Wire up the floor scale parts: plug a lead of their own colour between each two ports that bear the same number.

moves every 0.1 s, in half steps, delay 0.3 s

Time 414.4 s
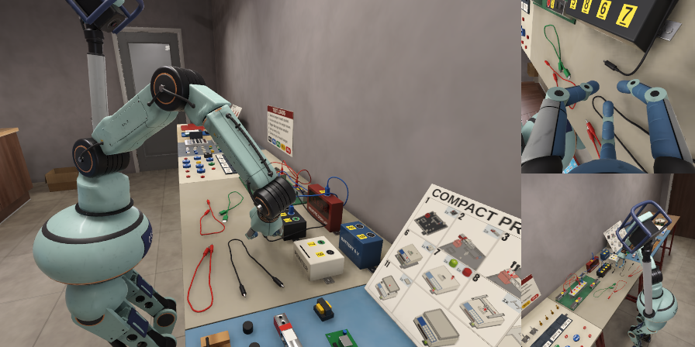C519 R503605430488572568513569429031t500476647i521512647m479512646e454502419

R525508516500486500500
R546514529500476500500
R534512525500482500500
R511502509500494500500
hold
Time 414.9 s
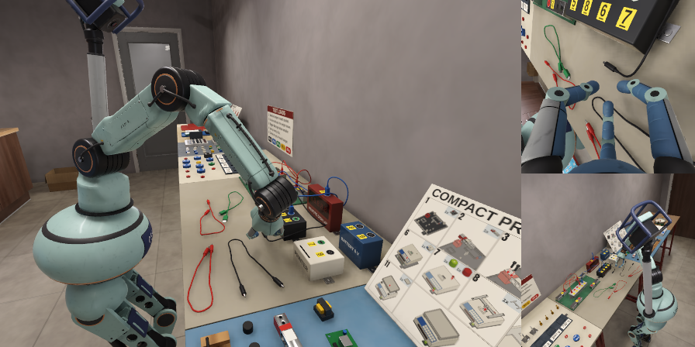C519 R506606433484572567517569430031t500476647i521512647m479512646e458507421

hold
hold
hold
R495514514t500505500i495497500m504498500
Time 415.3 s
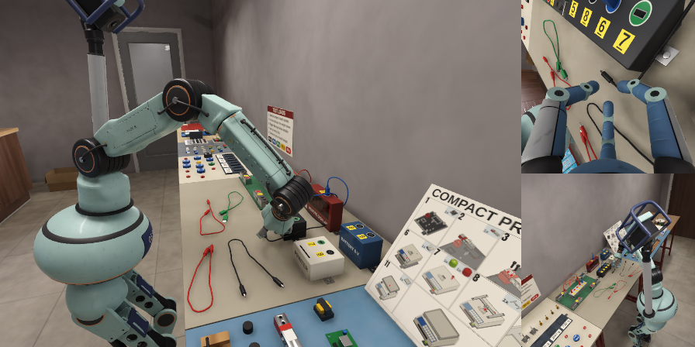C519 R509607435480572566521569431031t500476647i521512647m479512646e459509422

R488526527500498500500
R488530533t500505500m504498500
R490528531500498500500t500502499i497498498m502499499
R493528520t500509496i489494494m510494495
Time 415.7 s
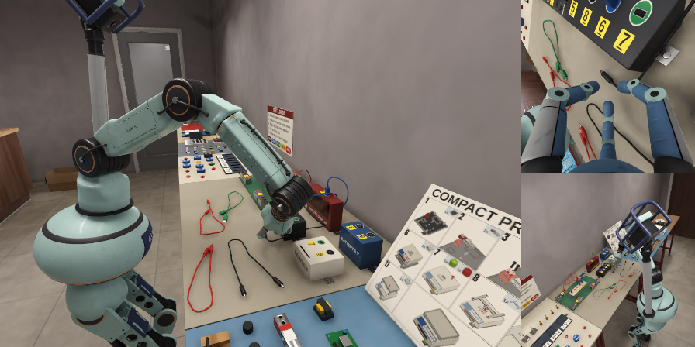C519 R509609437480572566521569431027t500479647i519511647m481511646e460509423

R497528508t500503499i496498499m503498499
R498522502t500508497i490495496m509494496
R500514500t500511495i486492492m514492492
R500506500t500495502i506503503m496502503
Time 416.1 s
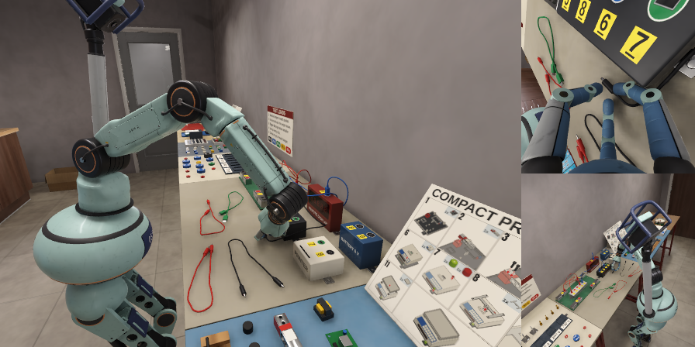C519 R507616442479572566522569431009t500487644i510506643m489507644e461511425

Rt500491504i509507505m493506505
Rt500490505i511508505m492507505
Rt500496502i509507504m492507504
Rt500499500i508508503
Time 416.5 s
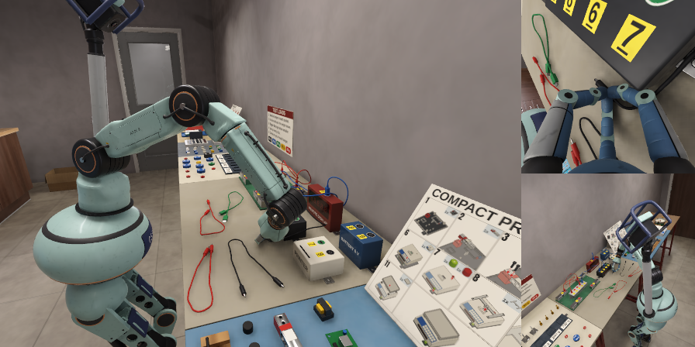C519 R506618442479572566522569431006t500488644i509504644m490504644e462512424

Rt500505499i492497498m508497498
Ri489497496m511496496
hold
Ri495500498m505500498
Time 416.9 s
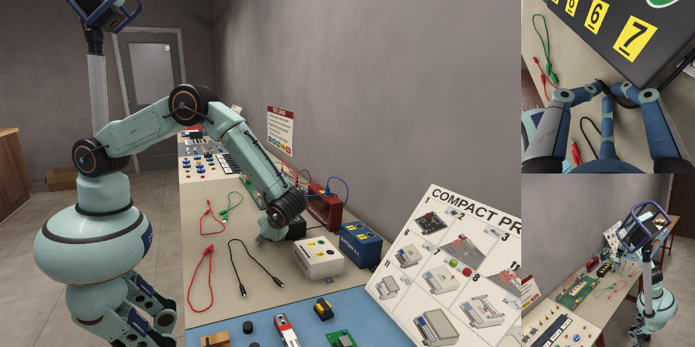C519 R506617442479572566522569431015t500482647i514506645m487506645e462512424

Ri495501499
hold
Rt500501501i496501499
hold
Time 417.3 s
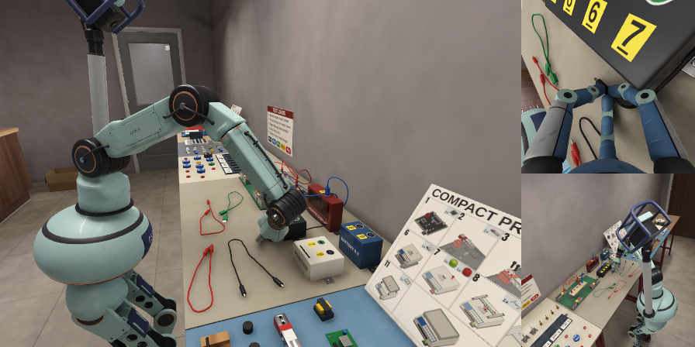C519 R506618442479572566522569431006t500486646i509504644m491503644e462512424

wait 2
R500490500
R500476500t500499498i494500498m506499497
R500452500i493498497m507498497
R500438500t500499500i492497497m508498497
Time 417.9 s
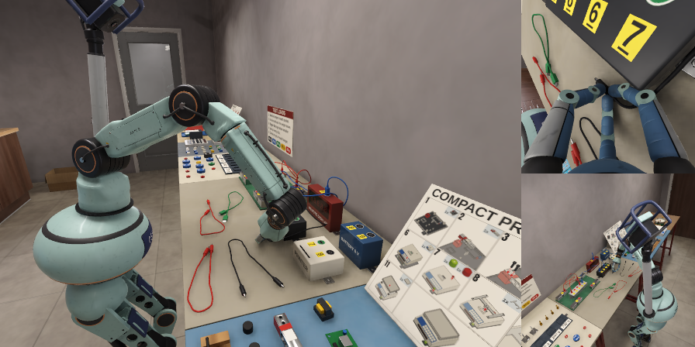C519 R506617442479572566522569431006t500487647i509504645m491504645e461512424

R500456500i492497496m509497496
Ri491498496
R502498500
hold
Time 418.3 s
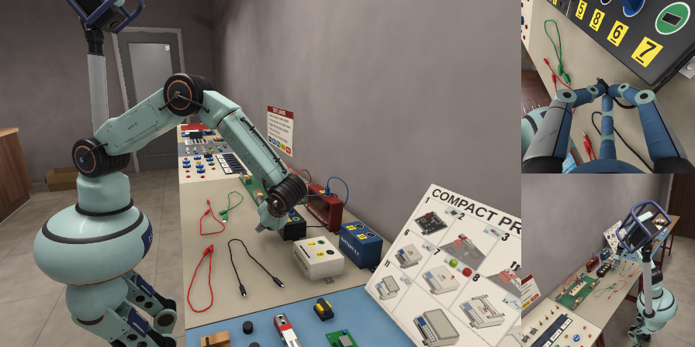C519 R506606442479572566522569431005t500486647i509503645m492503645e458505426

hold
hold
R500480500498500498500
R502454500496498494500
R506430498487494489500
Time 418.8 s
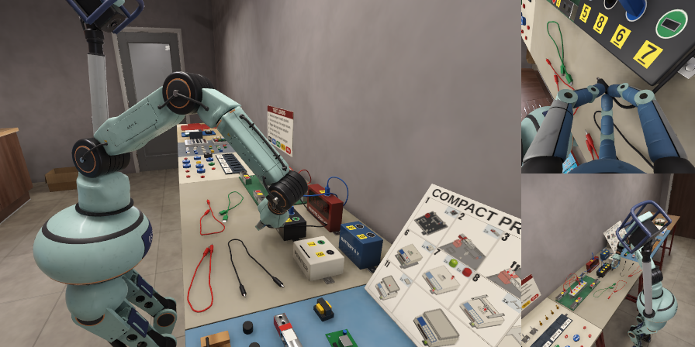C519 R507606442479572566522569431005t500486647i509503645m492502645e458505426

R512420495477492488500
R521422493473490488500
R529434492473488488500
R535444488471490488500
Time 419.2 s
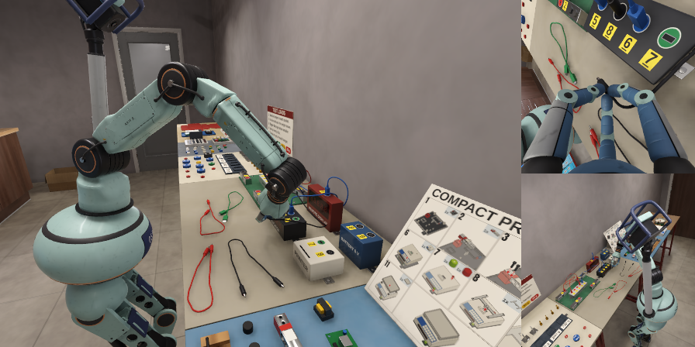C519 R508595441482578560528563427005t500486647i509503645m492502645e452494430

R539452487469490488500
R543456487469492488500
R547462489471492488500
R549466487469494488500
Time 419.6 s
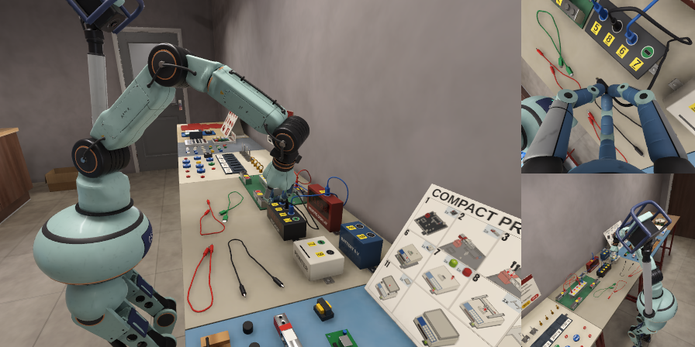C519 R515580438487592537540539417005t500486647i509503645m492502644e447487436

R549468487469494488500
R553468492469494486500
R553470492469496484500
R553470492471498484500
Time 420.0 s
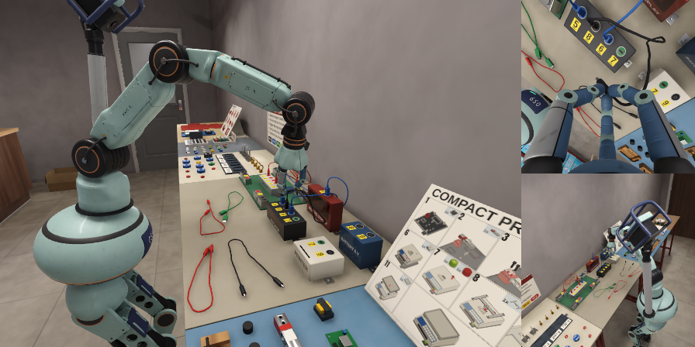C519 R524573435493598517546519413005t500486647i509503645m492502644e448486441

R555470492471498484500
R557472492469498484500
R559472494469498482500
R563472494471498480500
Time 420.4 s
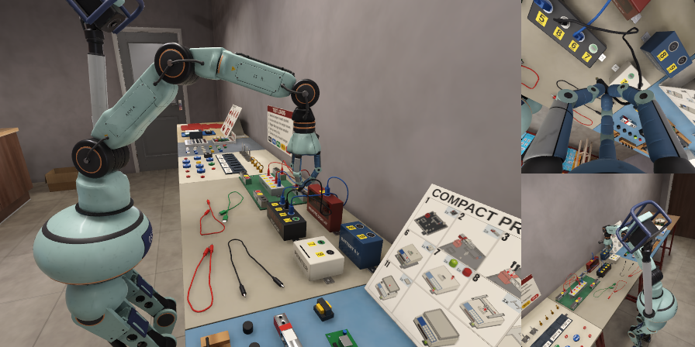C519 R538566432506600492549490414005t500486647i509503645m492502644e450488446

R563476494473498480500
R567480495473500480500
R571486495473500478500
R575504495473500478500
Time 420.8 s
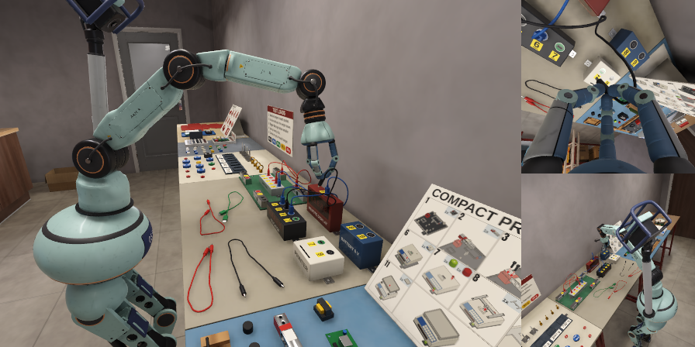C519 R552560430519594471547465419005t500486647i509503645m492502644e453493450

R577524493473500480500
R565556495477500486500
R546576497482498493500
R526570498490498499500
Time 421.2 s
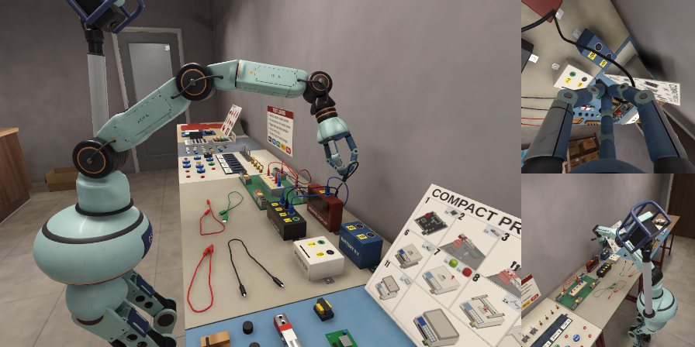C519 R566559429531584455541446427005t500486647i509503645m492502644e462505454

R508548499496500502500
R500524500
hold
hold
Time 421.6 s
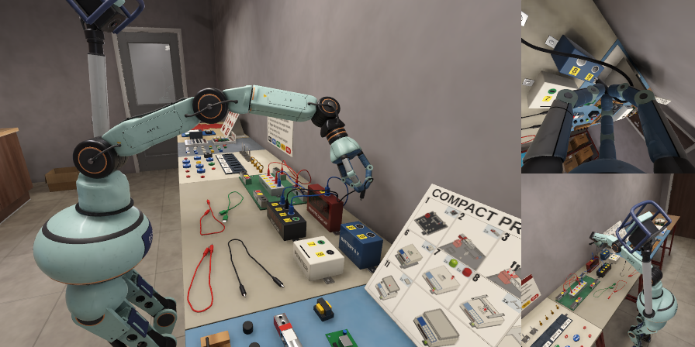C519 R575573428534577447539437433005t500486647i509503645m492502644e467517456

hold
hold
R498516498496500498500
R496530498492500493500
R494534500490500493500
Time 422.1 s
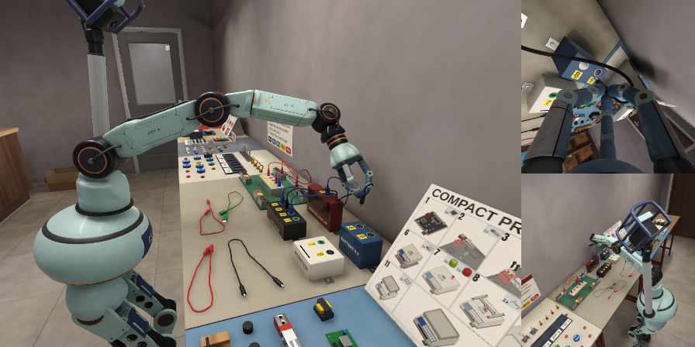C519 R575574428534577446539436433005t500486647i509503645m492502644e467517456

R494534500490500493500
R496536500491500491500
R496534500493500491500
R498520502
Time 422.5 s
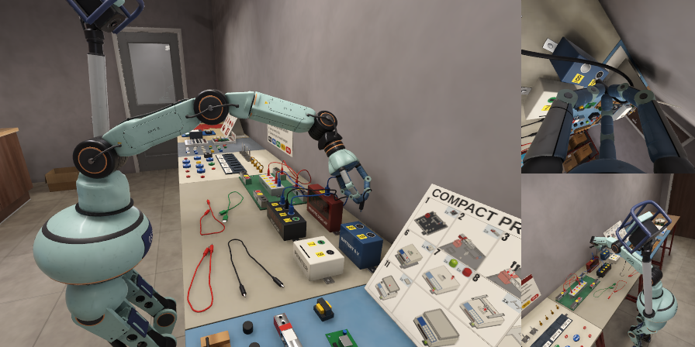C519 R574580427537572442536431437005t500486647i509503645m492502644e467516457

hold
R500500500
hold
hold
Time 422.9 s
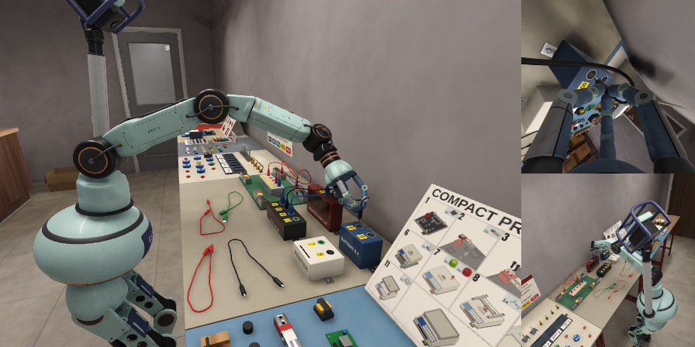C519 R574586427540568439533427440005t500486647i509503645m492502644e466516458

R500506500498500500500
R500512500496500502500
R500512498
R500508496
R498508494
R498508494
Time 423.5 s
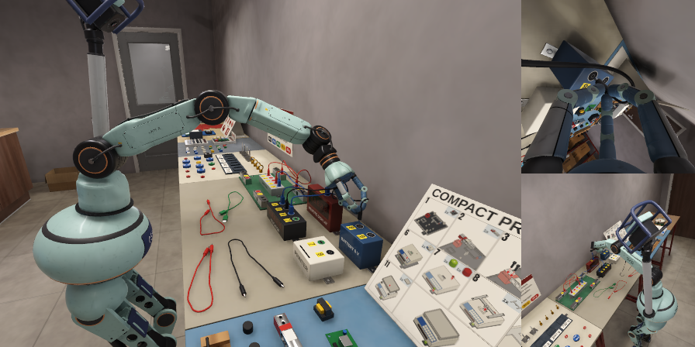C519 R574588427539567437533426441005t500486647i509503645m492502644e467517459

R500508496
R500508496
R500506498
R500506500
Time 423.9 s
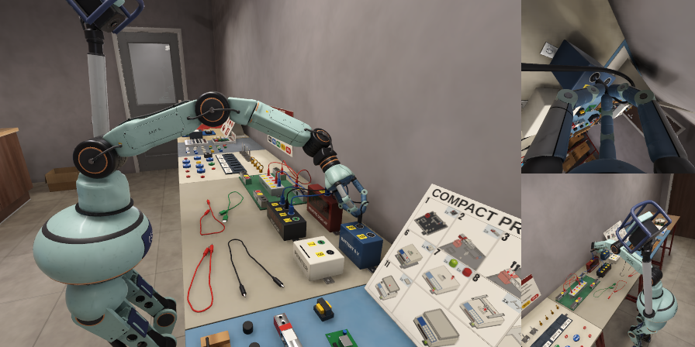C519 R573589426539567438533426441005t500486647i509503645m492502644e467518458

hold
R500506502
hold
hold
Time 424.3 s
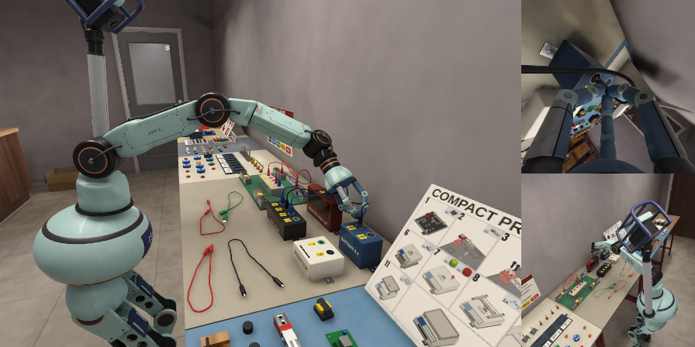C519 R573590425540567437533426441005t500486647i508504645m492503645e467518458

R502504500500500500500
hold
R500504500502500500500
R500504500508500505500
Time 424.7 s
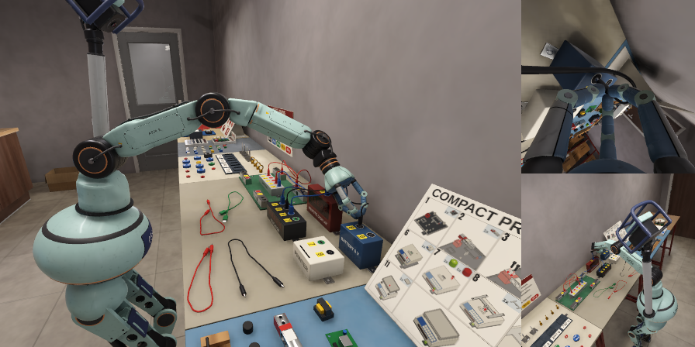C519 R573590426540567437533426441005t500486647i508504645m492504645e467518458

R502504502513500509500
R502506502517500511500
R500508502517498511500m508495495
R500508500512498507500
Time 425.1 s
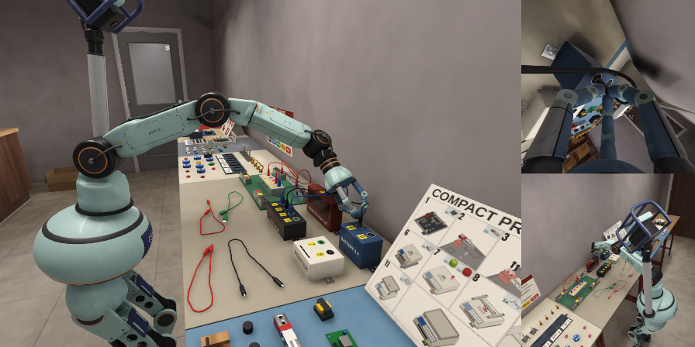C519 R573590426538571441535430438005t500486647i508504645m492504645e468519457

R500506500506500502500
hold
hold
R502514500
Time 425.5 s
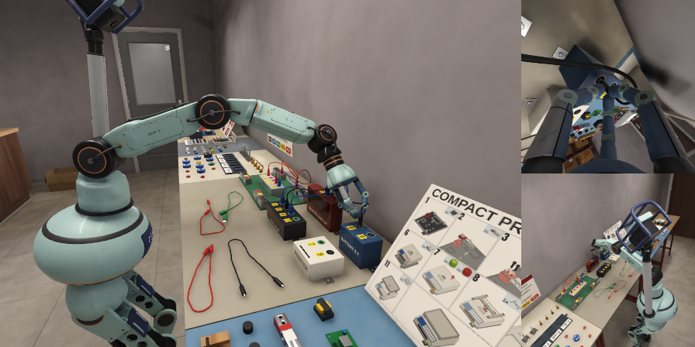C519 R573590426535577447539437433005t500486647i508504645m492505645e468519455

R504518500
R502518500
hold
hold
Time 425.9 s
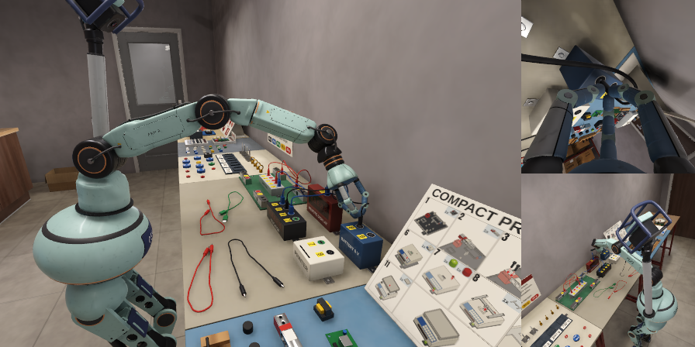C519 R574591427535578447538437432006t500486647i508505645m492506645e468520455

Ri491495495
R500514498
R500520500
R500526500
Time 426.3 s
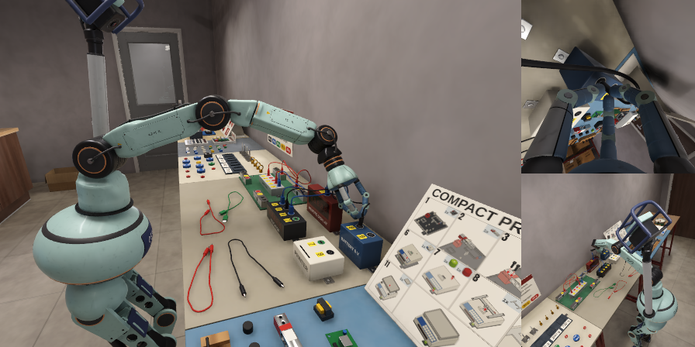C519 R574591427535577447538437433007t500486647i509506645m491506645e468520455

Ri491494495
hold
Ri490495495m510496495
Ri492499497m510499496
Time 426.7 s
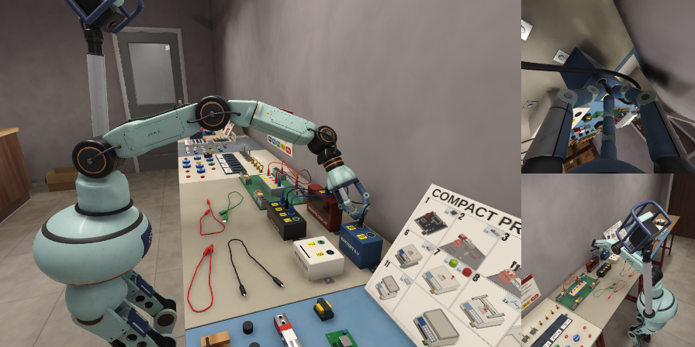C519 R574593427535577447538437433008t500486647i510506646m490505646e469521455

Ri493502498m509500496
Rt500495500i509508502m493508502
R502496498500500502500t500488500i517513502m485514502
R502488498502500504500i520514502m482515502
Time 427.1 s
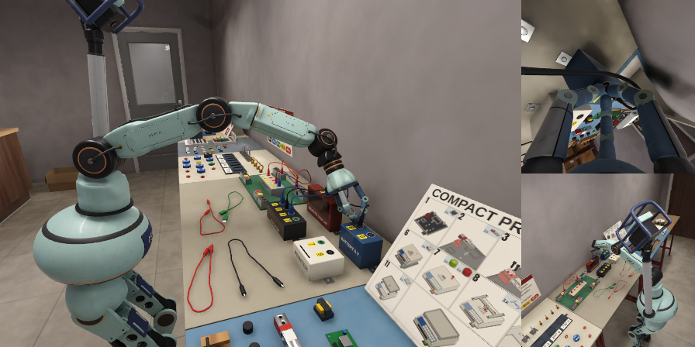C519 R574594427534578448539437432005t500486647i508502645m490502645e469521455

R500484500i517510500m490507500
R502484500502500502500i511506500m498500500
R502482500
R502484500502500504500m502498500
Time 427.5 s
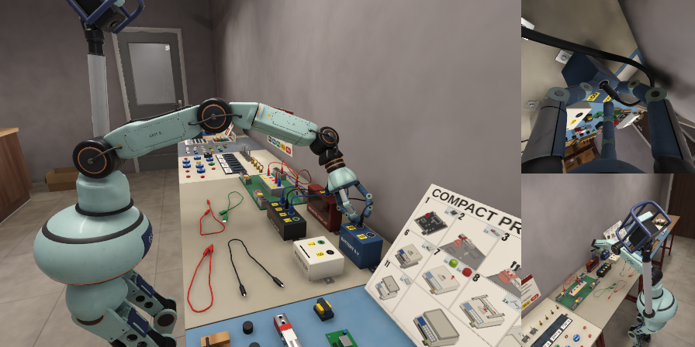C519 R574592426533579448540439432039t500475647i524515646m475515647e469522455

R502482500i502500500
R500484500i500499501
R500490500500500502500i499499501
Ri498499501
